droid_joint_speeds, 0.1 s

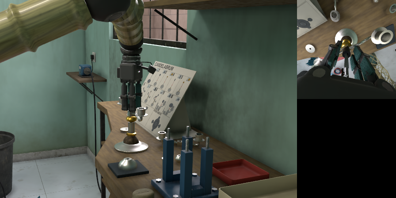R joints 117 18 66 93 -65 -75 -69, 754 56 982, 1 -1 -100, -72 -70 0, 36. Torso joints 562. Camera 282 -1122 1259, 41 89 -20, 91 -41 1

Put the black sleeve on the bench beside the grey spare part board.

[-0.01, -0.02, -0.01, -0.01, 0.00, 0.01, 0.01, 0.68, -0.001]
